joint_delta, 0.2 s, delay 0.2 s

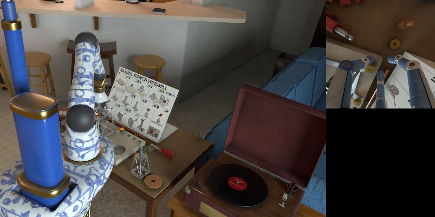R joints -29 45 -6 99 7 36 42, 498 204 57, -1 0 -100, 92 -39 -1, 39, tips 0 -28 147, 24 14 147, -24 14 146. Torso joints 539. Base. Camera -779 -643 1009, 81 30 -51, 39 -92 8

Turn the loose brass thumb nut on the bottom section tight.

R499470502566501462496500t500500500i501499500m500501500 B500500500
